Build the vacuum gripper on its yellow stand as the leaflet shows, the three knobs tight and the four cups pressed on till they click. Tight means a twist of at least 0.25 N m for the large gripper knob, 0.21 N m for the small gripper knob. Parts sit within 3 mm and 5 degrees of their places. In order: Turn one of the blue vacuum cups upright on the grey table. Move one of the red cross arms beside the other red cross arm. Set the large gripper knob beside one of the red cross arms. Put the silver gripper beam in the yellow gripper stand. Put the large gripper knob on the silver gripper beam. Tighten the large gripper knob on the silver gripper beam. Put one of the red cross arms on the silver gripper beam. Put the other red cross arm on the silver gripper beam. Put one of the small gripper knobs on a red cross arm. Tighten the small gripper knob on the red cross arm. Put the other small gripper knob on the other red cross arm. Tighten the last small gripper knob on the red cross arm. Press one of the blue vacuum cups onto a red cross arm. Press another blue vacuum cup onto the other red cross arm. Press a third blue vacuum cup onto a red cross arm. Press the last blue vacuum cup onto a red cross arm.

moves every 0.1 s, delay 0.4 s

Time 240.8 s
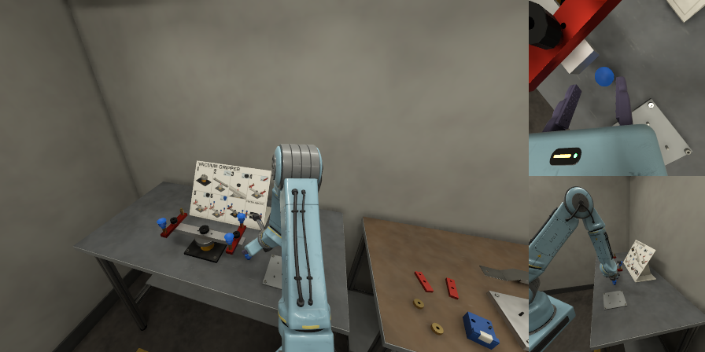C530 R487670399456577546572500570055e514555348

hold
R498506501e488505505
R496513503e481511510
R492521505e479517515
R492524505e477521516
R492522503e480519514
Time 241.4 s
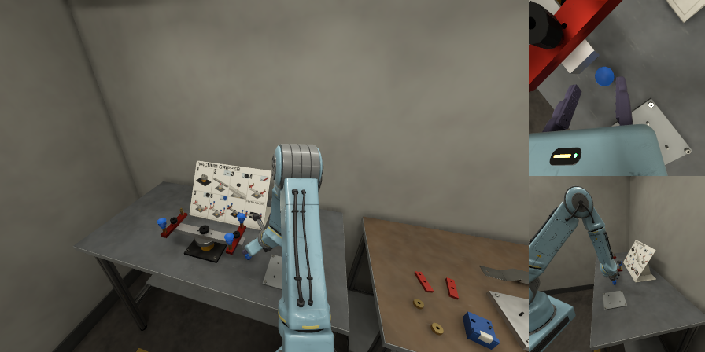C530 R487670399456577546572500570055e514554348

R493515502e487514510
R496508500e491507505
R497504499e491504501
hold
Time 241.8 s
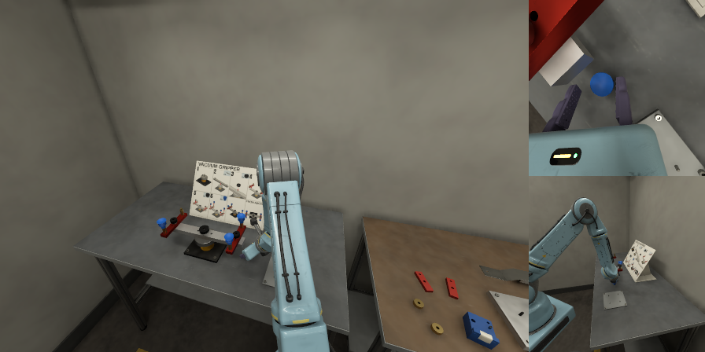C530 R483679401455577546572500570055e505561354

hold
hold
R500500500500500500480
hold
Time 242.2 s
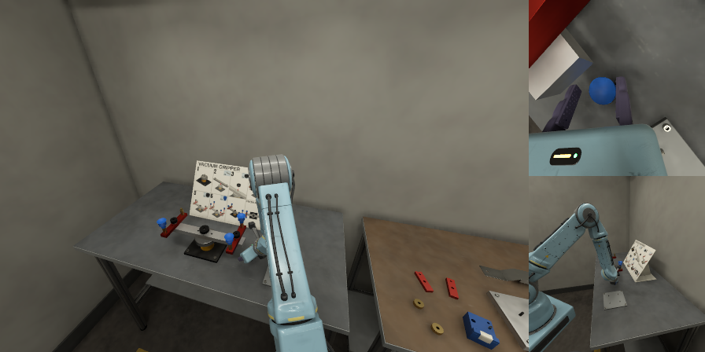C530 R482682401455577546572500570055e500565357

hold
hold
hold
hold
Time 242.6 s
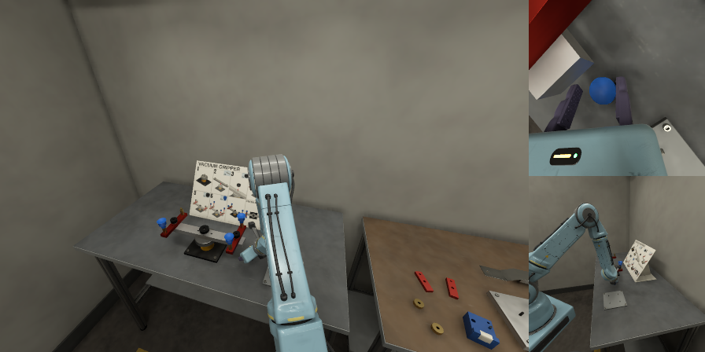C530 R482682401455577546572500570048e500565357

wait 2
R501497499
R502492498
R504483496
R506475494
R508466492
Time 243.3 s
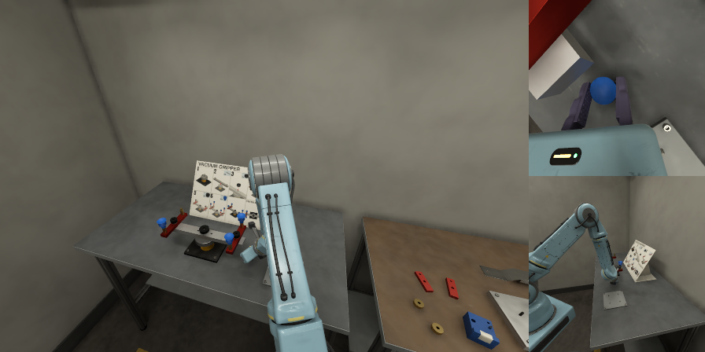C530 R482682401455577546572500570035e500565356

R508460492
R506457495
R502456497
R497454500500499500500
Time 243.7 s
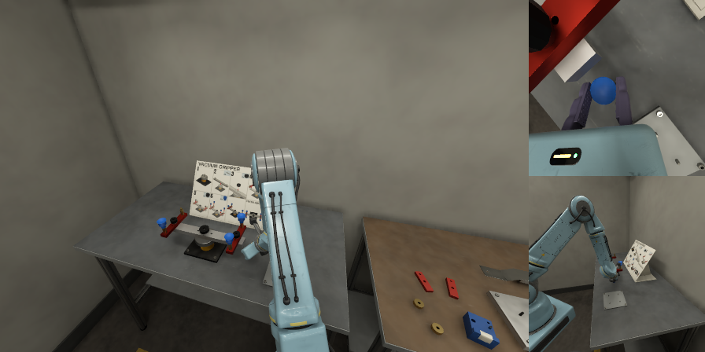C530 R484673399455577546572500570035e502559352

R490453505500498500500
R479454511500497500500
R469458517500497500500
R459463522500496500500
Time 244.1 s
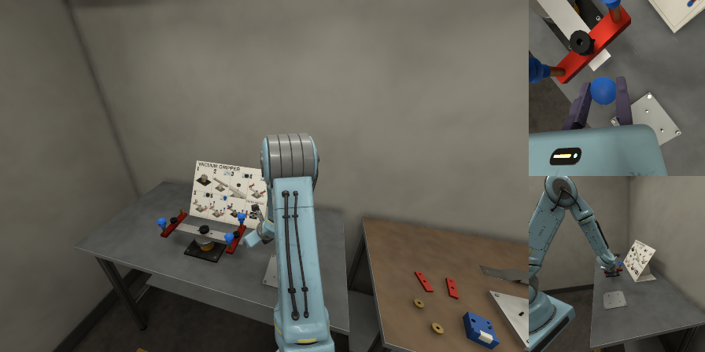C530 R486654396455577546572500570035e508545337

R453469525500496500500
R449477527500496500500
R448484527500496500500
R446490529501496500500
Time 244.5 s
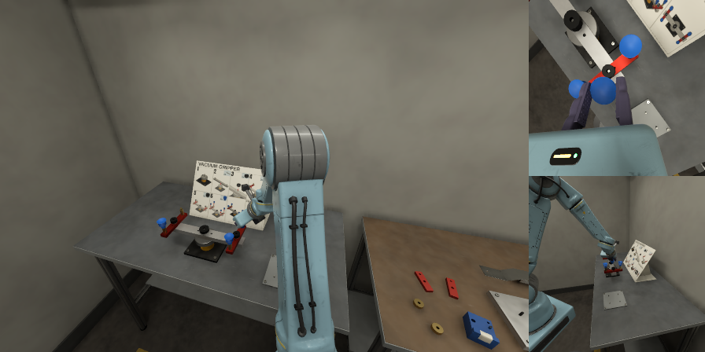C530 R475635402453577544568500573035e508537324

R446495528501496500500
R445500529500496500500
R444505529500496500500
R446512528500496501500
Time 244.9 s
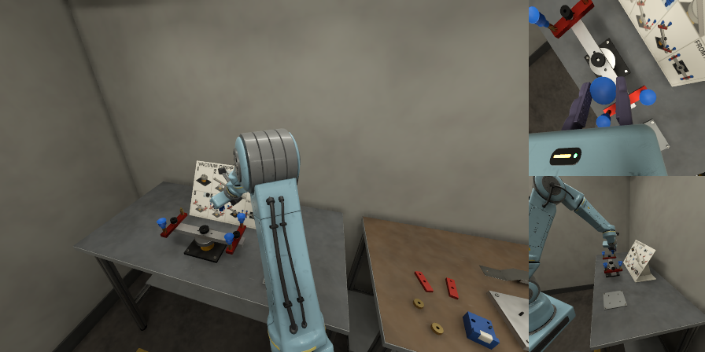C530 R453625414451577541563500577035e497540327

R449517527501496501500
R455524525501496500500
R461529520500496500500
R474528514
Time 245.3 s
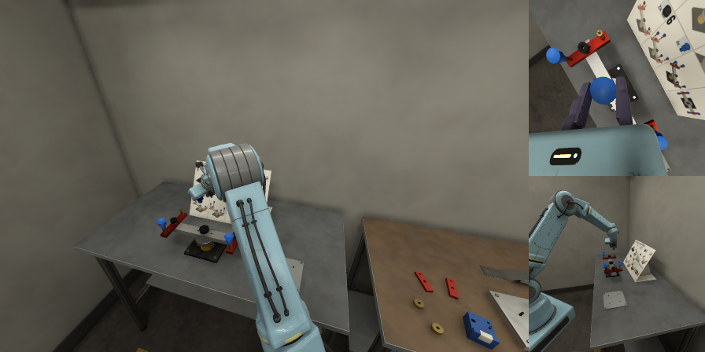C530 R428626426448577538558500581035e482551336

R484525509501499501500
R493516505501499501500
R499508502
hold
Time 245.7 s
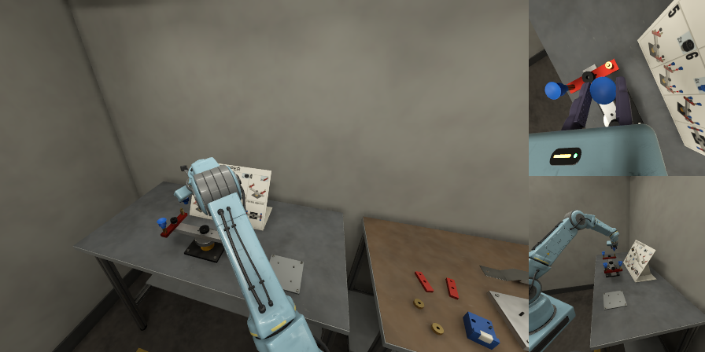C530 R410636436447577534554499584035e469569347

R500501500
hold
R500500500
hold
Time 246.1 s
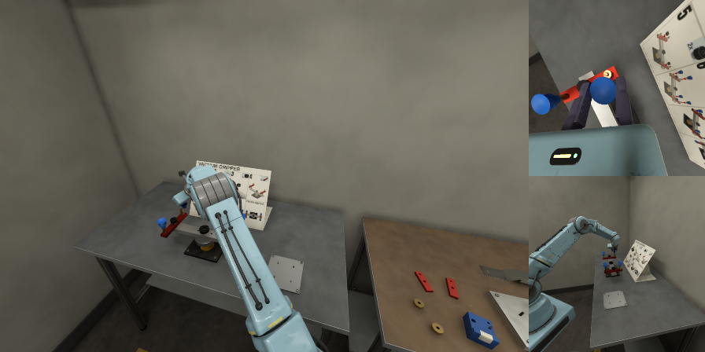C530 R407642438446577535553499585035e466576351

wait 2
R497500501
R494501503
R490503504
R488504505
R490504505
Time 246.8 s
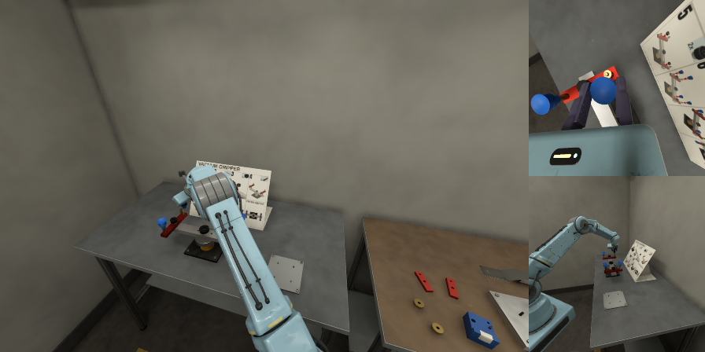C530 R407642438446576535553499585035e467576351

R494505503
R498506501
R499506500501500501500
R500506500
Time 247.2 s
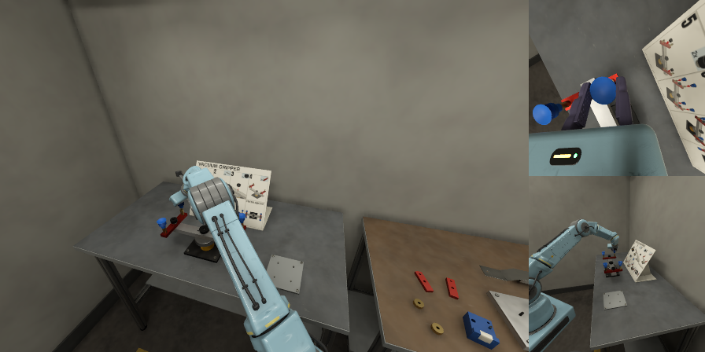C530 R402643440446577535553499585035e464580352

R500505500500500500500
hold
hold
hold
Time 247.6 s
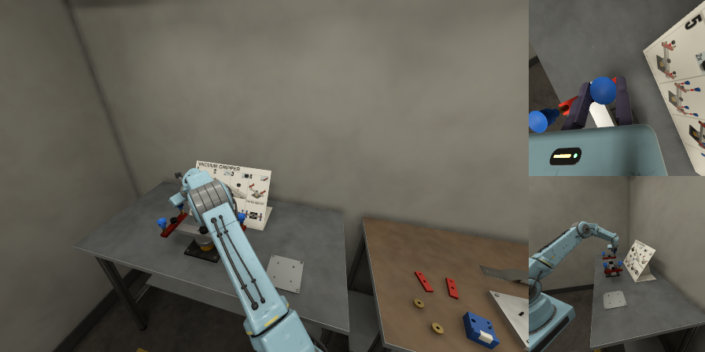C530 R401646441445576535553499585035e463582353

R500500500500500500490
R500500500500500500490
R500500500500500500490
hold
hold
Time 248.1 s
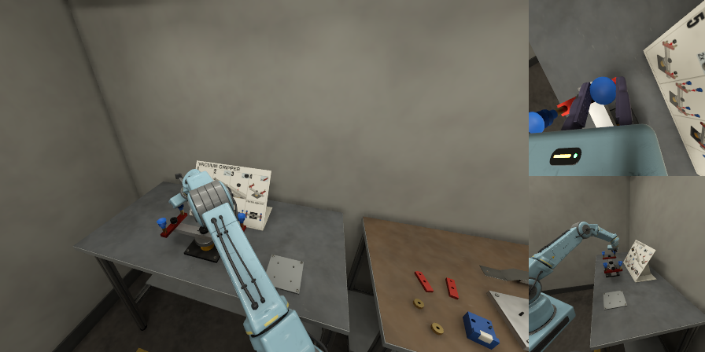C530 R401647441445576535553499585035e463583353

hold
R500502500
R500505500
R501509500
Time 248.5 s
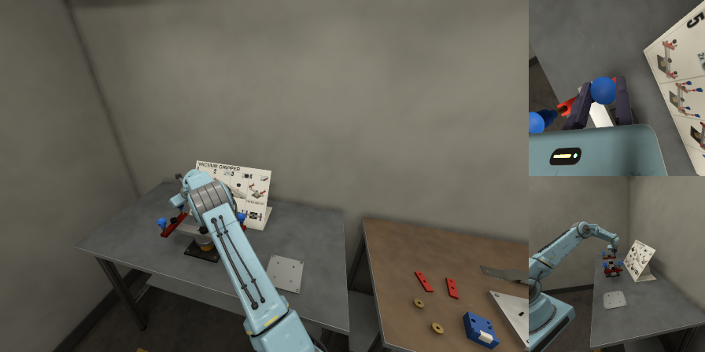C530 R401647441445576535553499585034e463583353

R501513500
R500516501
R500519501
R500520501
hold
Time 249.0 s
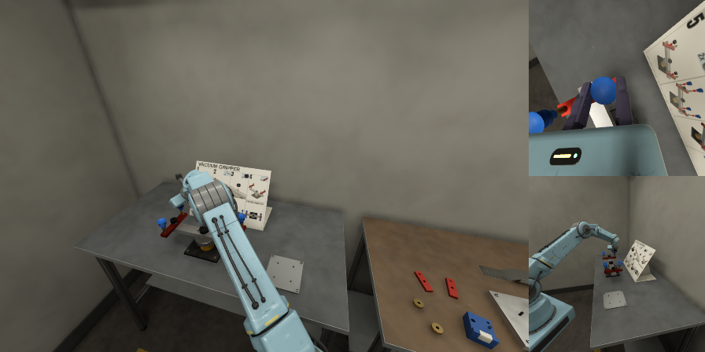C530 R401647441444575535553499585034e463583354

R500518501
R500515501
R500510501
R500505501
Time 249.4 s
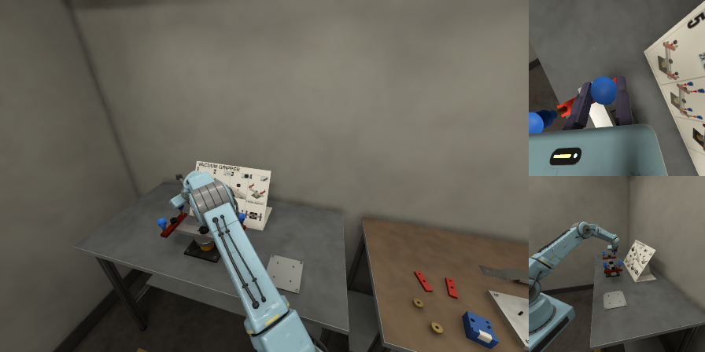C530 R401647441443574536553500585034e463583355

R500501501
R500497501
R500495501
hold
hold
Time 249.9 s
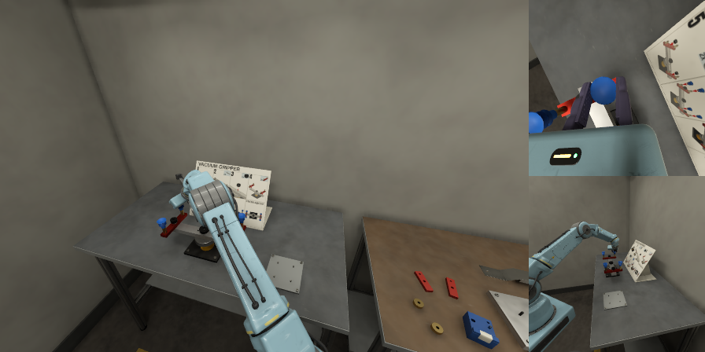C530 R401647441444575535553500585034e463583354

R500497502
R500499502501500500516
hold
hold
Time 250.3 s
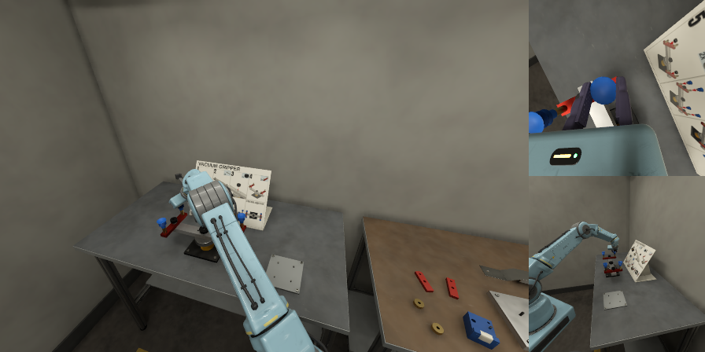C530 R401647440445576534553499585034e463583353

hold
hold
hold
R501499501
R501497502
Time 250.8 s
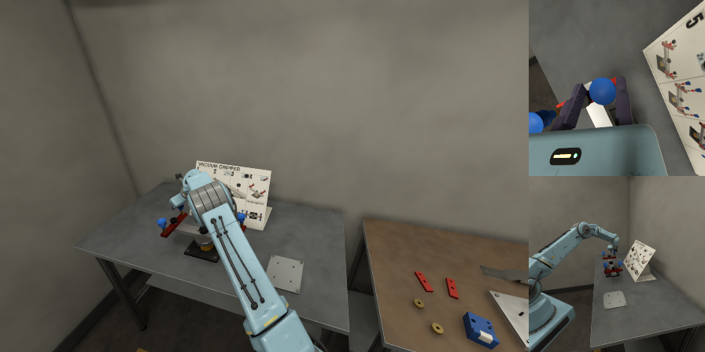C530 R401647441445576535553499585050e463583353

R502490502
R503483501
R505474495499500500500e507483494
R508467489499500499500e508474489
R513462480499500498500e509465480
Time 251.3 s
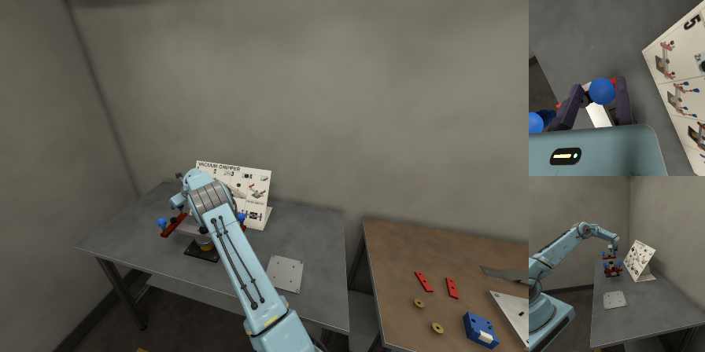C530 R401646441445576535553499585050e463583354

R517462473498500497500e511460474
R520463468497500497500
R523467465497500497500
R523473465498501497500
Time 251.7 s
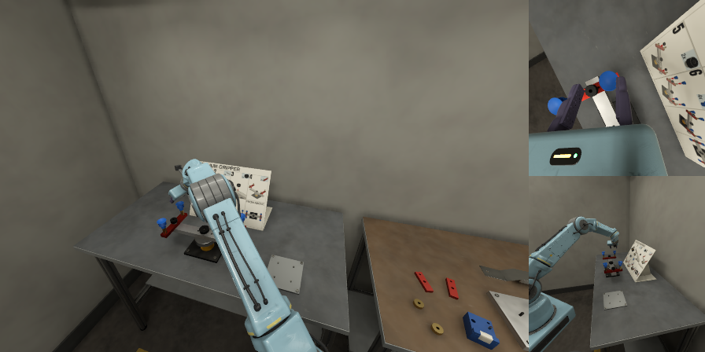C530 R404634438446577534553499585050e465576351

R521479467498500498500
R516487474498500498500
R511493483
R504498492
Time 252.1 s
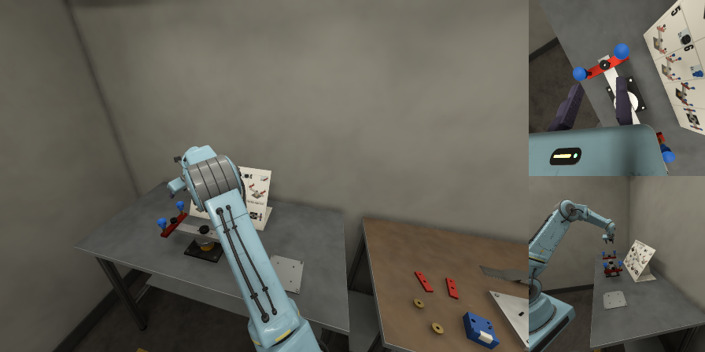C530 R414618424449580532553499585050e471558338

hold
hold
R500500500
hold
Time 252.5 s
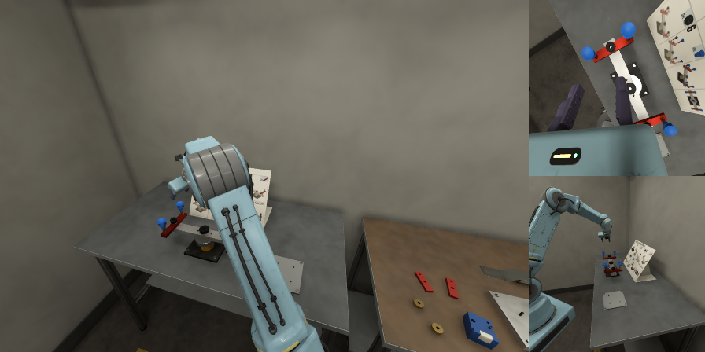C530 R420613414451582531553500585050e476548328

hold
hold
hold
hold
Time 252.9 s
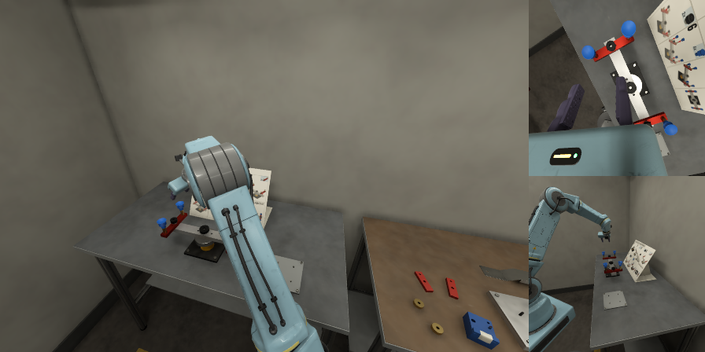C530 R420613414451582531553500585050e476548327

hold
hold
hold
hold
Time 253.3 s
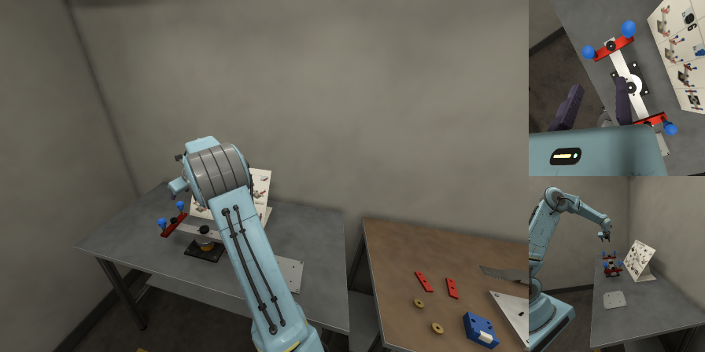C530 R420613414451582531553500585050e476548327

done
